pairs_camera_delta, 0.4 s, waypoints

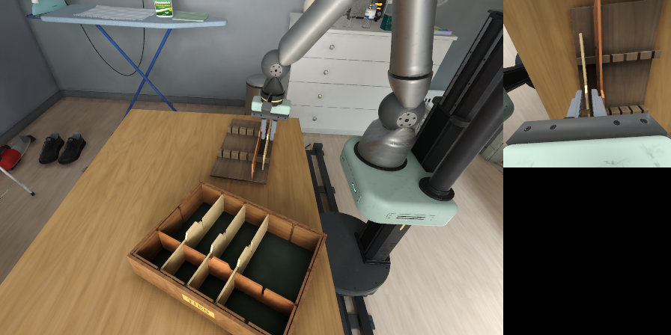R 52 -104 836, -5 74 67, -99 -14 8, 16. Camera 547, 5 -74 -67

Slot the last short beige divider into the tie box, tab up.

position x=+0 y=+0 z=+0 grip=-16
